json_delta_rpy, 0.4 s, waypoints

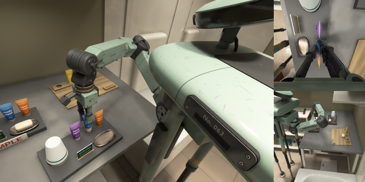R 347 324 947, 0 0 -100, 93 36 0, 16. Base. Camera -92 371 1408, 70 -41 -58, -40 -90 14

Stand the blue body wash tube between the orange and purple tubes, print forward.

{"arm": {"position": {"x": 1.0, "y": 0.5, "z": -14.3}, "grip": 0.08}}
